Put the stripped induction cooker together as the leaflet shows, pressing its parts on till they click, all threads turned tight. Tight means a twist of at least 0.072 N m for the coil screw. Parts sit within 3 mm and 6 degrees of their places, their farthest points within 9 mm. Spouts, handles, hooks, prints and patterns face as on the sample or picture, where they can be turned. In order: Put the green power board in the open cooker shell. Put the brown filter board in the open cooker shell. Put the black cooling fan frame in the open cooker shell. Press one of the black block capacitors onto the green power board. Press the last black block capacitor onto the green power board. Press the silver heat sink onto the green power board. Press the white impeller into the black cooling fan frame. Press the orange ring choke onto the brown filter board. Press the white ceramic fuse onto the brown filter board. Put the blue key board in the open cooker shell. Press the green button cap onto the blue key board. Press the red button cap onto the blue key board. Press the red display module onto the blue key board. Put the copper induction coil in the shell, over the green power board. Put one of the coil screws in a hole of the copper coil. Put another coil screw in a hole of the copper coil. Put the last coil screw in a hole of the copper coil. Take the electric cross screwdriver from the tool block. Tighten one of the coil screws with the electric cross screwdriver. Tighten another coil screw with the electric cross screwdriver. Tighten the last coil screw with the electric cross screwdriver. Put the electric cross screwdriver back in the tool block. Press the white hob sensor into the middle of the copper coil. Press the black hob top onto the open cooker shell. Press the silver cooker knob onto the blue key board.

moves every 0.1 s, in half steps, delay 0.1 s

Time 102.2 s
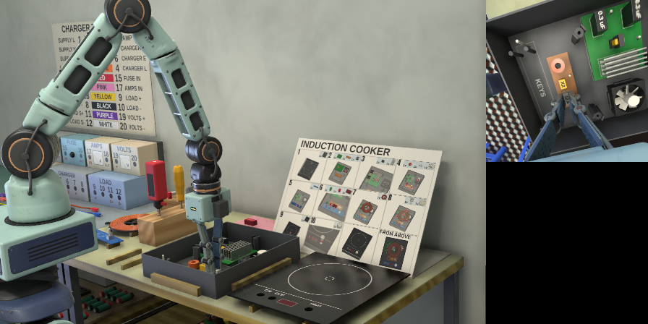C513 R471650637501600500568499573010e439500620

R500532500
hold
R500534500
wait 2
R501518498
R501506498
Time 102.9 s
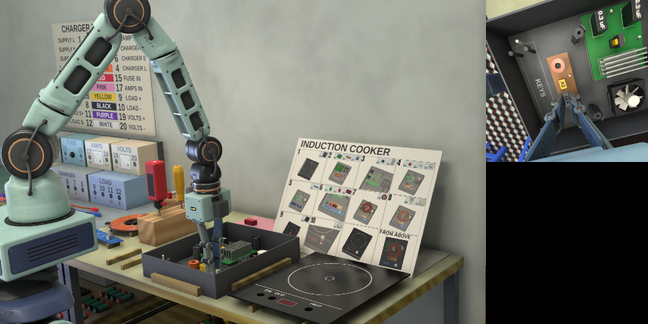C513 R471650637501600500568499573010e439500620

R500502500
R498502499500500500510
R498502499500500500509
hold
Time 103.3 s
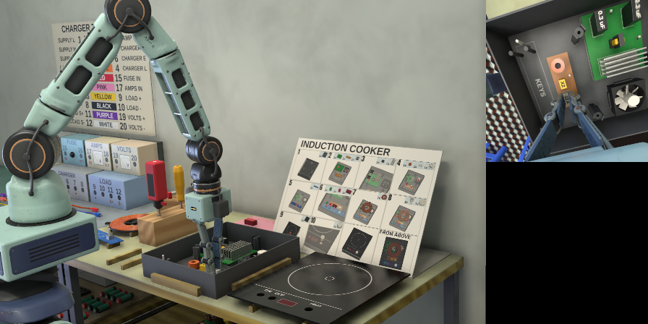C513 R471650637501600500568499573013e438500620

hold
hold
hold
R500490500
R499474502
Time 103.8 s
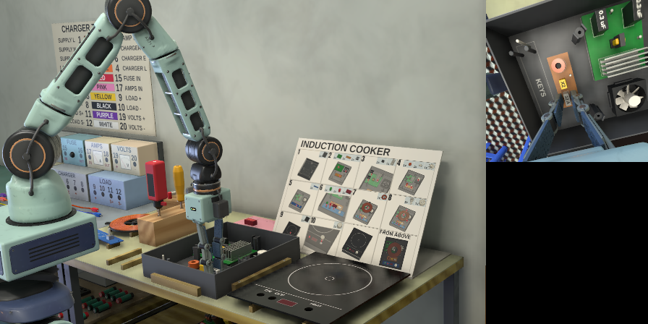C513 R471650637500600500568500573019e439500620

R490454510
R477440524500504500500
R456444544500526500500
R437460563500548500508
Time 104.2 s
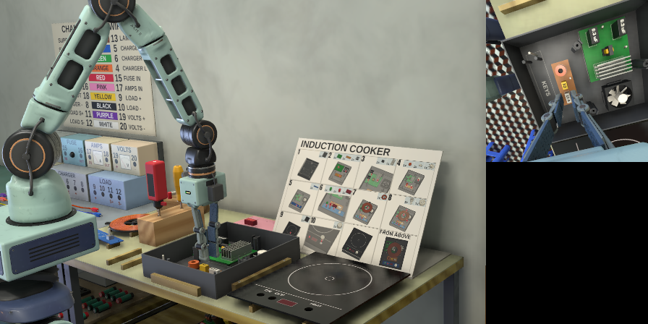C513 R466638642501600500574499567020e427492620

R426478573500556500500
R426492573499552502500
R424500577501550503500
R424502577502550501500
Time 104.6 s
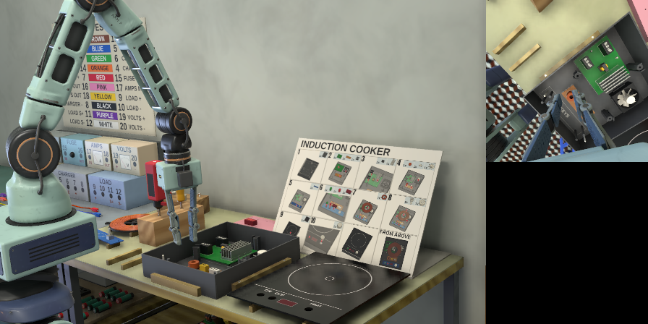C513 R452635656501600499593499538027e418489629

R422500577502550501500
R423498576502550501500
R425500575502550501500
R425500575502550501500
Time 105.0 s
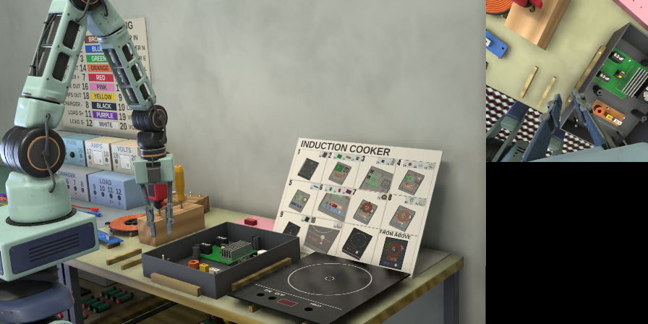C513 R434635675501600500600499497027e408488641

R422500577501550503500
R423498576501550503500
R425498575502548501500
R424500574502550501500
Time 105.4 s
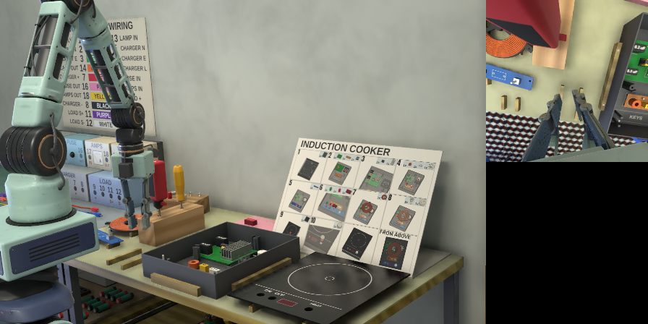C513 R419634689500600499593499464028e401489648

R422502577502552501500
R426502573500552500500
R433506565502548501500
R445510552502538501500
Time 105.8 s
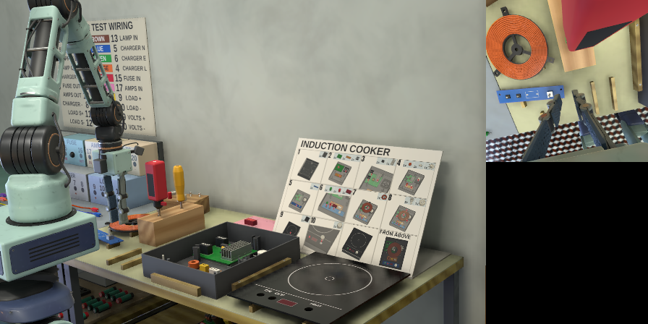C513 R402635706501600499573499432028e391492657

R465514538502524501500
R482516520
R494510506
hold
